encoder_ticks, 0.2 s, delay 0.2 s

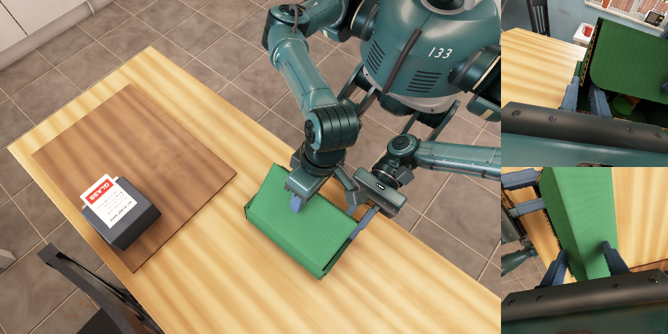R joints 111 -2 -90 51 -78 98 -35, 547 29 151, 11 1 -99, 99 -2 11, 57. L joints 122 30 -132 129 -163 80 126, 529 129 93, 97 1 -23, 1 -100 4, 19. Torso joints 252. Base. Camera 785 123 741, -32 -33 -89, -66 75 -4
3309,2026,1024,2625,1159,3166,1648,57,3433,2393,545,3521,192,2956,3485,19,252,0,0,2048

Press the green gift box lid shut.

3307,2028,1023,2627,1157,3165,1648,56,3434,2392,554,3554,209,2997,3487,20,252,0,0,2048
